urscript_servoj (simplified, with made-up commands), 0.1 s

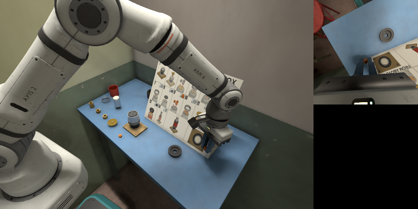R joints 49 42 91 -2 52 -16, 431 -433 93, -8 5 -100, 52 86 0, 13. Torso joints 518. Base. Camera 35 -482 593, 66 42 -63, 51 -86 -3
servoj([0.8491, 0.7288, 1.5955, -0.0413, 0.9077, -0.2807])
rq_move(226)
set_torso([0.518])
set_base([0.000, 0.000, 0.0000])

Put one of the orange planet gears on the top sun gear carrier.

servoj([0.7891, 0.6455, 1.7202, -0.0560, 0.8628, -0.3838])
rq_move(234)
